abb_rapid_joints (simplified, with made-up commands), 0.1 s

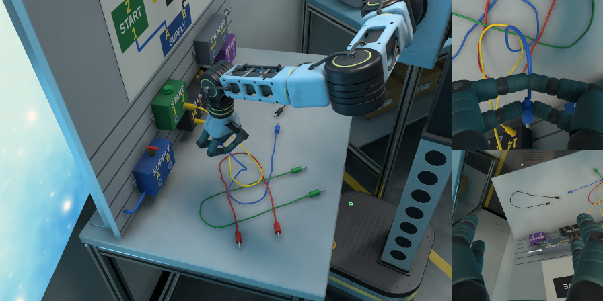R joints 164 18 -105 76 157 -115 -26, 279 -59 610, 0 0 -100, 0 100 0, 112, tips 19 -66 131, 19 66 131, -19 66 131, -19 -66 131. L joints 64 101 -81 109 91 -70 -106, 354 492 128, 5 -3 -100, 40 92 -1, 0, tips 19 4 105, 19 -5 105, -19 -12 107, -19 11 107. Torso joints 793. Base. Camera -96 1108 835, 43 -59 -68, -85 -53 -7
T_ROB_R: MoveAbsJ [163.7,17.7,-105.5,75.5,157.4,-115.3,-25.8], v10, fine, tool0;
T_ROB_R: g_MoveTo 111.7;
T_ROB_R: Set_thumb [18.6,-65.8,131.2];
T_ROB_R: Set_index [18.6,65.7,131.2];
T_ROB_R: Set_middle [-18.6,65.7,131.2];
T_ROB_R: Set_ring [-18.6,-65.7,131.2];
T_ROB_L: MoveAbsJ [64.5,101.1,-80.9,108.6,91.0,-70.2,-106.0], v10, fine, tool0;
T_ROB_L: g_MoveTo 0.0;
T_ROB_L: Set_thumb [18.6,4.4,105.4];
T_ROB_L: Set_index [18.6,-5.0,105.5];
T_ROB_L: Set_middle [-18.6,-11.6,106.8];
T_ROB_L: Set_ring [-18.6,11.4,106.9];
Set_torso [792.7];
Set_base [0.0,0.0,0.0];

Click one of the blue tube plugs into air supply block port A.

T_ROB_R: MoveAbsJ [163.6,17.6,-105.5,75.5,157.3,-115.4,-25.9], v10, fine, tool0;
T_ROB_L: MoveAbsJ [62.2,97.0,-83.5,93.1,92.8,-65.3,-95.5], v800, fine, tool0;
T_ROB_L: Set_thumb [18.6,-9.3,92.2];
T_ROB_L: Set_index [18.6,14.9,83.5];
T_ROB_L: Set_middle [-18.6,11.3,81.6];
T_ROB_L: Set_ring [-18.6,-11.6,81.7];
Set_base [0.2,0.0,0.0];
